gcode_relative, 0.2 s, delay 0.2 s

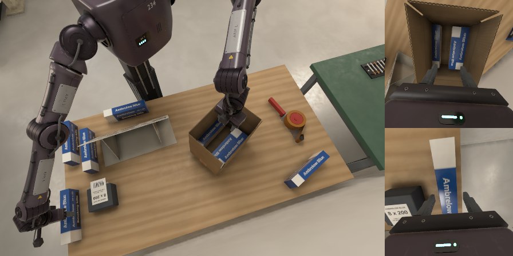R 245 -779 95, 0 0 -100, -52 -86 0, 70. L 542 -3 332, 0 0 -100, 100 0 0, 56. Base. Camera 673 -324 1069, -28 26 -92, 73 68 -3

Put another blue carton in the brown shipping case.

T1 G91 G1 X0.3 Y0.2 Z-0.6
